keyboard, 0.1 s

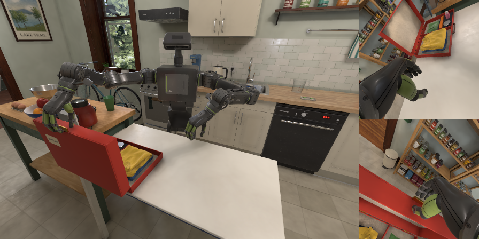R -451 318 554, 1 100 0, -42 1 -91, 28, tips 15 25 124, 21 68 125, 4 68 125, -12 69 121, -28 71 109. L 83 429 680, -1 100 0, 97 1 23, 46, tips 15 -16 125, 21 -77 125, 4 -78 125, -12 -78 122, -27 -79 110. Base. Camera 1469, 0 45 89, 100 -1 0

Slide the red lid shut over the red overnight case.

R> d1 w2
